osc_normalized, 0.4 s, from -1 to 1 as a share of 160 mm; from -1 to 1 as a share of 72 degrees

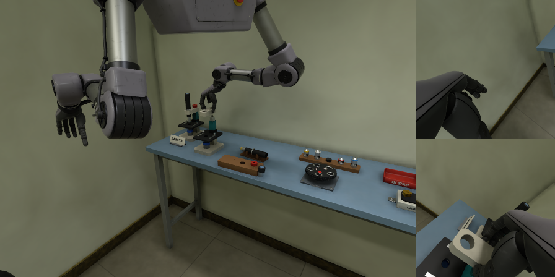R 323 -324 218, -1 0 -100, 99 16 0, 34, tips 15 23 124, 23 72 125, 5 72 125, -12 42 56, -28 40 51. L 331 300 256, 0 -1 -100, -99 14 -1, 96, tips 15 12 123, 26 -105 124, 5 -106 125, -16 -106 122, -40 -102 103. Base. Camera -570 548 561, 67 -64 -37, -70 -71 -4

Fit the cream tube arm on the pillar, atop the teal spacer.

[0.000, -0.005, -0.103, 0.007, 0.000, 0.007, 0.61, 0.000, 0.000, 0.000, 0.000, 0.000, 0.000, 0.000, 0.000, 0.000, 0.000, 0.000, 0.000, 0.000, 0.000, 0.000, 0.000, 0.000, 0.000, 0.000, 0.000, 0.000, -1.00, 0.000, 0.000, 0.000, 0.000, 0.000, 0.000, 0.000, 0.000, 0.000, 0.000, 0.000, 0.000, 0.000, 0.000, 0.000, 0.000, 0.000, 0.000]
